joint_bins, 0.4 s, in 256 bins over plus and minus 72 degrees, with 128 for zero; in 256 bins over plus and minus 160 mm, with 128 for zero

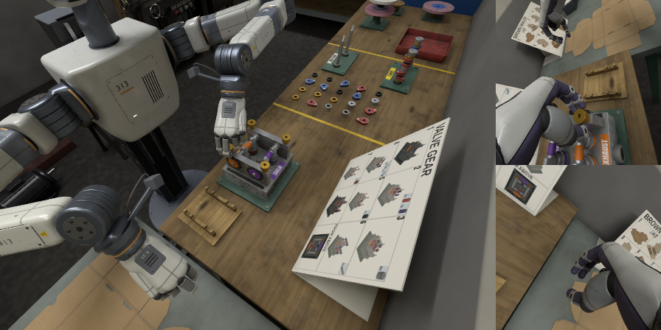R joints 105 65 -98 112 71 -67 49, 563 -284 136, 0 0 -100, 100 5 0, 24, tips 15 27 124, 23 66 126, 7 67 125, -9 40 66, -21 39 59. L joints 108 42 -95 122 92 -54 21, 437 24 162, 1 0 -100, -46 89 0, 24, tips 15 -27 125, 24 -66 126, 7 -66 125, -10 -40 66, -21 -39 60. Torso joints 625. Camera 766 -271 657, -40 44 -80, 80 60 -6

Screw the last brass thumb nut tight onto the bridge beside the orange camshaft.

128 128 128 128 128 128 128 65 128 128 128 128 128 128 128 128 128 128 128 128 128 128 128 128 128 128 128 128 128 128 4 131 105 117 126 138 124 127 138 123 128 128 126 128 128 126 128
